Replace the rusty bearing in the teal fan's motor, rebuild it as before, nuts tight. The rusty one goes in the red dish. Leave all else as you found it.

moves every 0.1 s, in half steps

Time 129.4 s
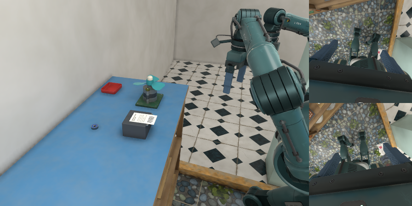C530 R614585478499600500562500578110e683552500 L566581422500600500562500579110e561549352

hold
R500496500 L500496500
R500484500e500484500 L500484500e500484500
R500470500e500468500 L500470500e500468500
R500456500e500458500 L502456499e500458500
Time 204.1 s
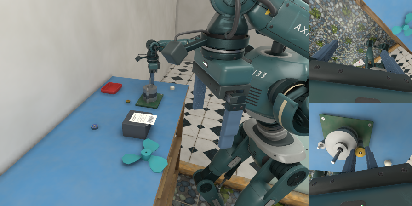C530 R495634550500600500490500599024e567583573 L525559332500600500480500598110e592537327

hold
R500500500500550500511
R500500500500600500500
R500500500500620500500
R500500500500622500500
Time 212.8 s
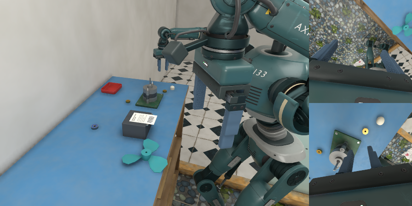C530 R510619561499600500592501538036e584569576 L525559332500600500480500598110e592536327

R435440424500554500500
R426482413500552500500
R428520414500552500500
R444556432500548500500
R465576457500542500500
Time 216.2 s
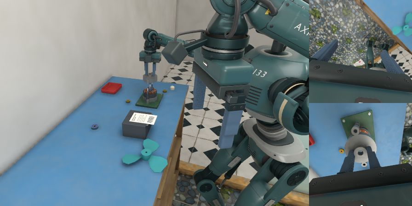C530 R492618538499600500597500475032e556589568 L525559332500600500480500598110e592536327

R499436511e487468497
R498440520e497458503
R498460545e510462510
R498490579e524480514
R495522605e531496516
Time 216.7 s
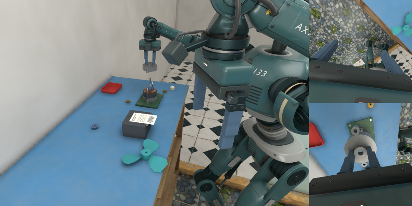C530 R491604548500600499597500476031e557581569 L525559332500600500480500598110e592536327

R494546613e531500516
R493568606e531502513
R496586593e526504510
R496602578e519506508
R497614559
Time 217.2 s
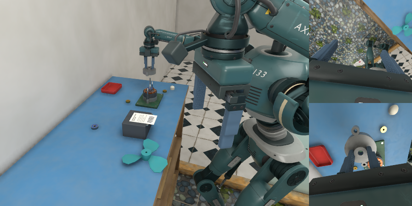C530 R490623574500600499597500475031e564582572 L525559332500600500480500598110e592536327

R499618540
R499616524
R499596511
R500566503500500500500
R500536500
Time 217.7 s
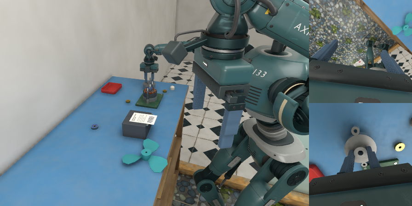C530 R489650580500600500597500475031e564585572 L525559332500600500480500598110e592536327

R500514500
hold
hold
R500502500500500500515
hold
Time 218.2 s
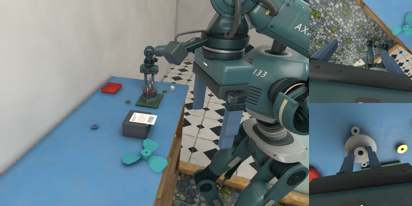C530 R489652580500600500597500475038e563585572 L525559332500600500480500598110e592536327

hold
hold
R500496500
R499484498
R499466496
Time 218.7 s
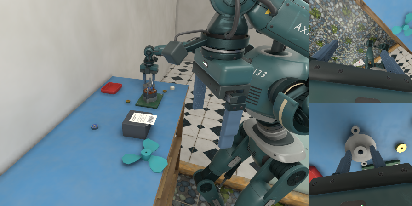C530 R489651580500600500597500475047e564585572 L525559332500600500480500598110e592536327

R501440479
R503420459500500500488
R503416431
R505424408500500500489
R505436392
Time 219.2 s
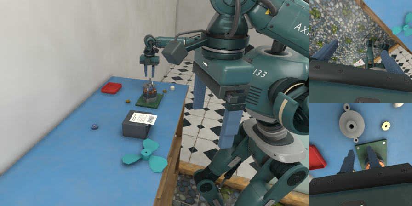C530 R490630564499600500597501475032e565582573 L525559332500600500480500598110e592536327

R506444390
R505452392
R504458404
R503468428e471498490
R502480455
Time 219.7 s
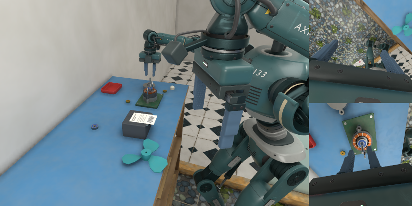C530 R492619540499600500597501475032e559583570 L525559332500600500480500598110e592536327

R501492479
hold
R500500500
hold
R500502500
R500510500
R500522500500500500496
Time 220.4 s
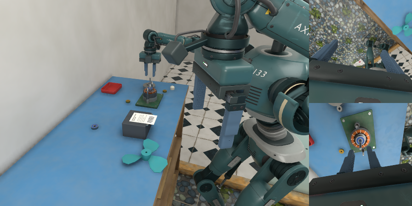C530 R492619538499600500597501475032e558583570 L525559332500600500480500598110e592536327

R501540502
R501554502
R500548500
R502532499
R502516499
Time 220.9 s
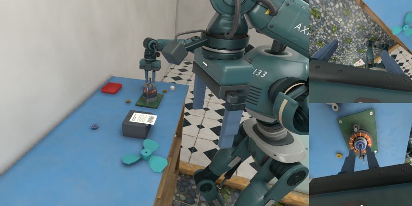C530 R492630538499600500597501475028e560584570 L525559332500600500480500598110e592536327

hold
hold
R500500500500500500472
hold
hold
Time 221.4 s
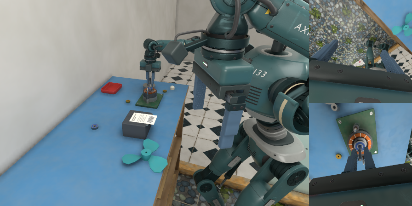C530 R492631538499600500597501475013e560584570 L525559332500600500480500598110e592536327

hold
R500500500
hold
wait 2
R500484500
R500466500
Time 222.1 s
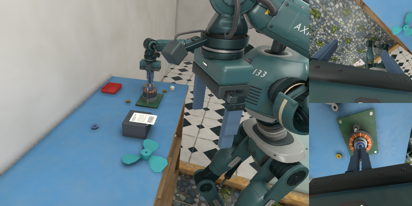C530 R492629538499600500597500475007e560584570 L525559332501600500480500598110e592536327

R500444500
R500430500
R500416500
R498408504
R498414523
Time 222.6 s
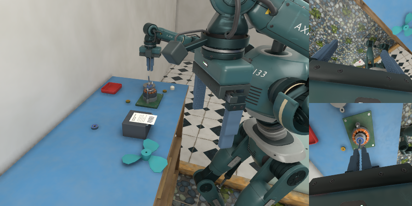C530 R492608539499600499597501475005e556582569 L525559332500600500480500598110e592536327

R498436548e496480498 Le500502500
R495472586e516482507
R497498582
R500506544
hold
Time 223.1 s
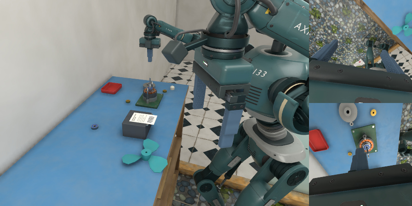C530 R491603554499600499597500475000e558579570 L525559332500600500480500598110e592536327

hold
R501508492500500500500
R502518483500500500528
R501532466
R502546452
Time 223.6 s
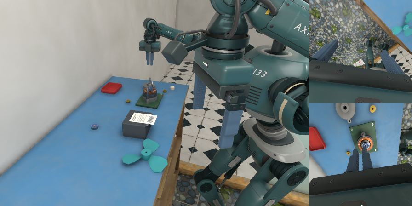C530 R491607550499600500597500475010e559580570 L525559332500600500480500598110e592536327

R501554445
R501552448
R501538458
R501524473
R501510489
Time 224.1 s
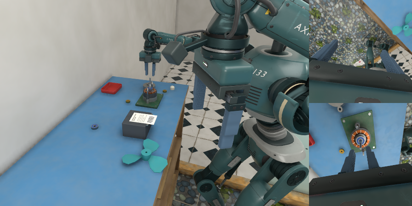C530 R492618538499600500597501475028e558582570 L525559332500600500480500598110e592536327

hold
R500500500
hold
R500502500
R500510500
R500522500
R498540501
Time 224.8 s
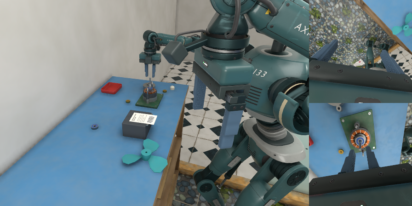C530 R492620538499600500597500475028e558582570 L525559332500600500480500598110e592536327

R498552501
R501548502
R501532502
R500514500
hold
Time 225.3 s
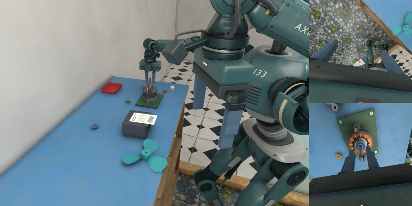C530 R492630538499600500597500475028e560583570 L525559332500600500480500598110e592536327

hold
R500500500500500500472
hold
R500502500
hold
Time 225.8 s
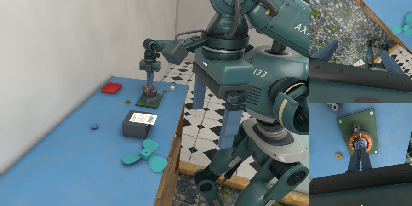C530 R492630538499600500597501475007e560583570 L525559332500600500480500598110e592536327

hold
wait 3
R499484498
R499466498
R499444498
R500430500
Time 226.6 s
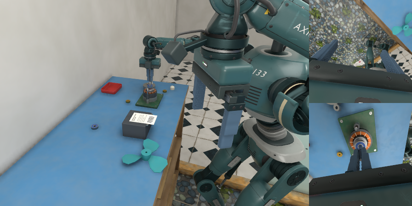C530 R492625538500600500597500475007e559583570 L525559332500600500480500598110e592536327

R500416500
R498408504
R498414523
R498430548
R495464586
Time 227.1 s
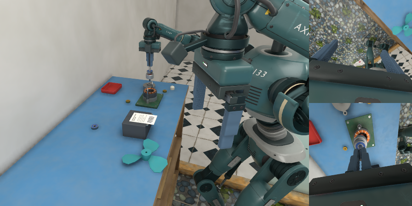C530 R491604543500600499597500476007e555580568 L525559332500600500480500598110e592536327

R494500616
R497532629
R496550625
R496568609
R497580585
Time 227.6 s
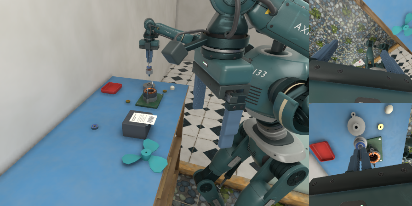C530 R490612573500600499597500475007e561580571 L525559332500600500480500598110e592536327

R499570552
R499550521
R499524506
R500508500
hold
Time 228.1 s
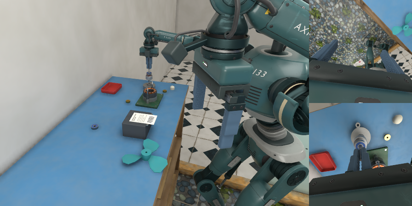C530 R489624581499600500597500475007e563582572 L525559332500600500480500598110e592536327

hold
R502506499
R502516499
R502522499
R502524499
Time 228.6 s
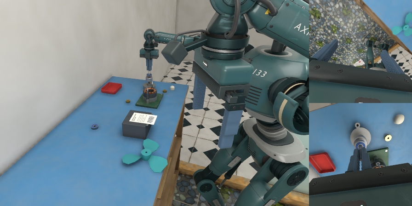C530 R490627580499600500597500475007e564582572 L525559332500600500480500598110e592536327

R500522500
R500520500
hold
R502502499
hold
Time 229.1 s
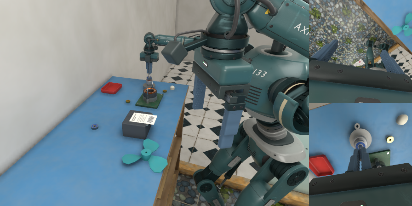C530 R489631580499600500597500475007e564582572 L525559332500600500480500598110e592536327

hold
R500500500500500500521
hold
hold
hold
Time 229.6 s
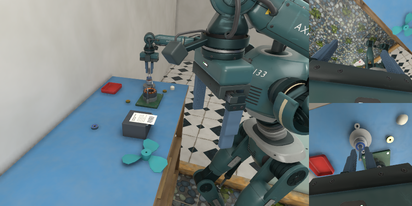C530 R490631580499600500597501475025e565582572 L525559332500600500480500598110e592536327

hold
hold
R499494493
R501484479
R502478449500500500540
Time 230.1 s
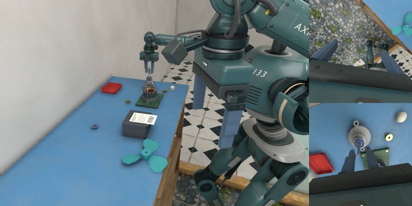C530 R490630578499600500597501475028e565582572 L525559332500600500480500598110e592536327

R505480414
R503486384500500500540
R506494368500500500540e486498496
R507512373499500498540e479502494
R506538387499500498536e472508492
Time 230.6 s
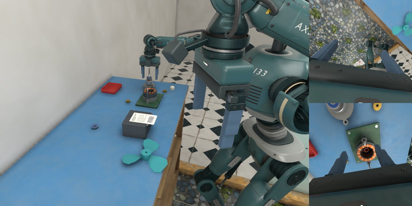C530 R491629547499600500597501475074e563582572 L525559332500600500480500598110e592536326

R503552418
R500550456
R501536486
hold
hold
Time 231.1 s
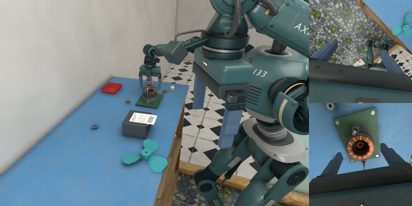C530 R492638538500600500597500475097e560584570 L525559332500600500480500598110e592536327

hold
hold
R498508501
R500520500
R500536500
R500544500
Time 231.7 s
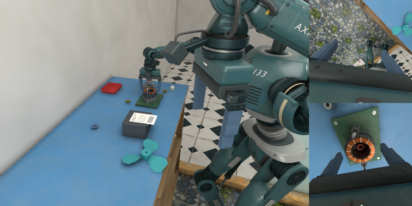C530 R492643538500600500597500475097e560585570 L525559332500600500480500598110e592536327

R500538500
R500526500
R500512500
hold
hold
R498500501500500500460
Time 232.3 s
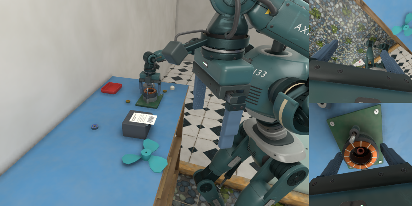C530 R492648538500600500597500475097e560586570 L525559332500600500480500598110e592536327

R498502501500500500460
R500502500500500500460
R500500500500500500460
R500500500500500500490
R500500500500500500490
R500500500500500500490
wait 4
R500484500
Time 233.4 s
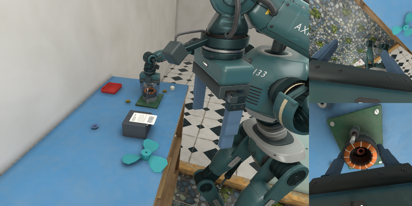C530 R492648538500600500597500475082e559586570 L525559332500600500480500598110e592536327

R500468500
R498448501
R500438500
R499428498
R499426498
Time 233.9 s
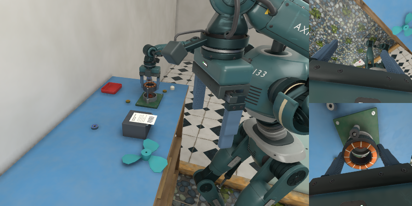C530 R492636538500600500597500475082e560584570 L525559332501600500480500598110e592536327

R502426496
R506426488
R517440460
R528462433
R542492409
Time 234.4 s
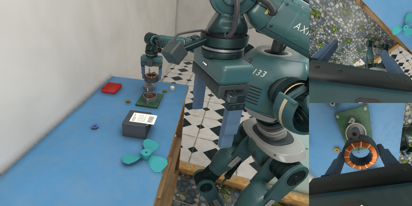C530 R495621531500600500597500475082e558582569 L525559332500600500480500598110e592536327

R549518396e480502491
R551542394500500500500e477508488
R546558401e473518486
R540580416e469522481
R532594432e475532482
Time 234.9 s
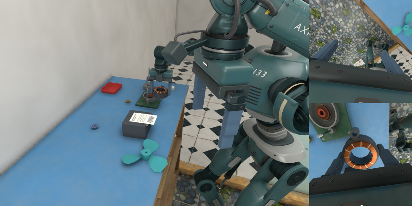C530 R507634505500600500597500475082e551586566 L525559332501600500480500598110e592536327

R522598454e482534484
R516596472e490532488
R507574487e494522492
R502544496e496512495
R500518500e499504498
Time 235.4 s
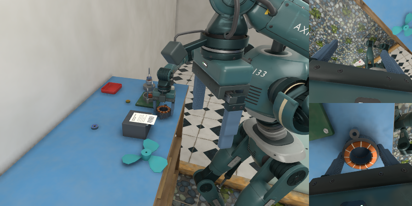C530 R511656498500600500597500475082e548593563 L525559332501600500480500598110e592536327

hold
hold
hold
R501504502500500500515
hold
hold
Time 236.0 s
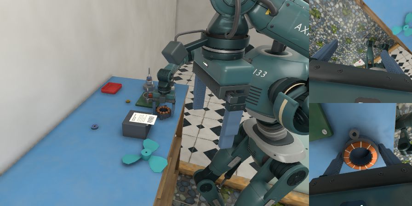C530 R511657498500600500597500475088e548593563 L525559332500600500480500598110e592536327

hold
R500490500
R500474500500502500500
R497446503500506500493
R497412505500512500500
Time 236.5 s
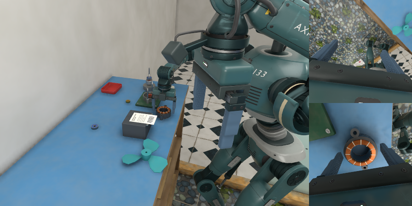C530 R510651498500600500596500474092e548592563 L525559332500600500480500598110e592536327

R493388513500516500467
R487380526500518500500
R478400546500516500460
R469436567502514499463
R460470587502516499469
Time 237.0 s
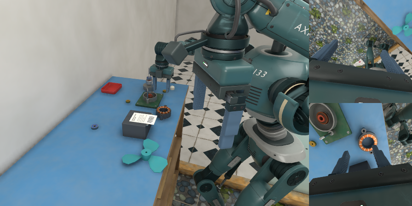C530 R507626505499600500592501461058e552584566 L525559332500600500480500598110e592536327

R451490607500518500500
R449506614500518500500
R452520606500516500500
R460544584500514500500
R474576557501514502500
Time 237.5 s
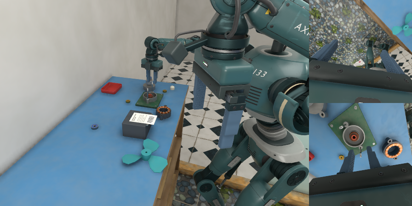C530 R494628534500600499584499446032e559583570 L525559332500600500480500598110e592536327

R487586531503514500500
R494566512501510502500
R497536503
R500516500500502500500
R502506499
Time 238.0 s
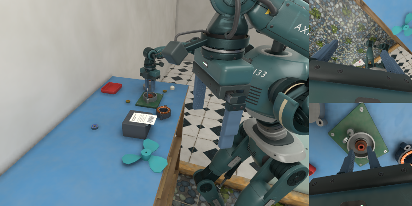C530 R492642538500600500580500441032e560585570 L525559332500600500480500598110e592536327

hold
hold
hold
R499514498
R499528498
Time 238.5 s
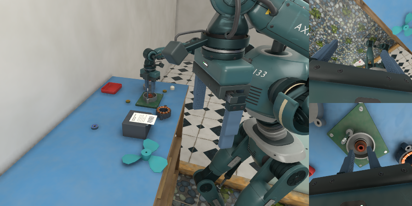C530 R492645538500600500580500440032e560586570 L525559332500600500480500598110e592536327

R502536499
R500532500
R500520500
R500508500
hold
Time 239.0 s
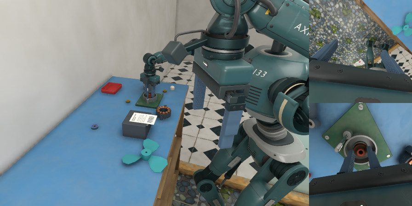C530 R492650538500600500580500440032e559587570 L525559332500600500480500598110e592536327

R500500500500500500468
hold
R500500500
hold
hold
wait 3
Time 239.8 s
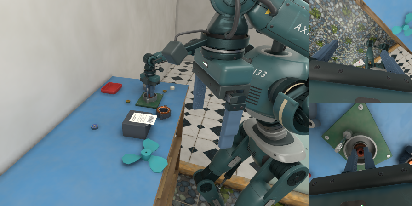C530 R492650538500600500580500440017e559587570 L525559332500600500480500598110e592536327

R500484500500500500508
R500462500
R495428497e496482501
R486400489
R467390473
